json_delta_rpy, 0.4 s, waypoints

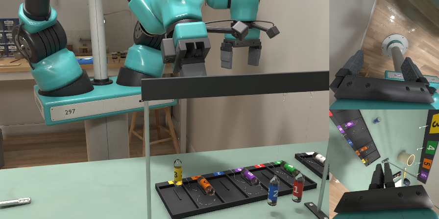R 683 -40 202, 55 -13 -82, 77 -29 56, 6. L 420 299 182, 0 0 -100, 0 -100 0, 94. Camera 1114 -333 329, -84 45 -31, 47 88 -1

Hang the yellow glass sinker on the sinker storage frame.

{"right": {"position": {"x": 25.0, "y": 6.6, "z": 27.5}, "rotation": {"roll": 18.6, "pitch": -14.7, "yaw": -25.4}, "grip": 0.08}, "left": {"position": {"x": 0.0, "y": 0.1, "z": 0.0}}}
